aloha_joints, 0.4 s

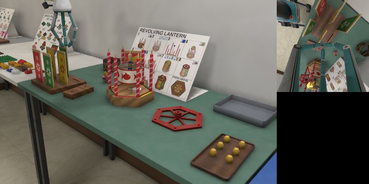R joints 94 49 -87 120 92 -93 93, 524 -170 212, 0 0 -100, 93 -37 0, 18, tips 0 -15 199, 13 8 199, -13 7 199. Torso joints 330. Base. Camera -477 -921 448, 87 34 -36, 37 -93 1
[1.636, 0.848, -1.514, 2.098, 1.604, -1.630, 1.626, 0.10, 0.000, -0.015, 0.199, 0.013, 0.008, 0.199, -0.013, 0.007, 0.199, 0.330, 0.000, 0.000, 0.000]

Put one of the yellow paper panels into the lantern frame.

[1.627, 0.811, -1.528, 2.110, 1.595, -1.608, 1.725, 0.10, 0.000, -0.015, 0.199, 0.013, 0.009, 0.199, -0.013, 0.008, 0.200, 0.330, 0.000, 0.000, 0.000]
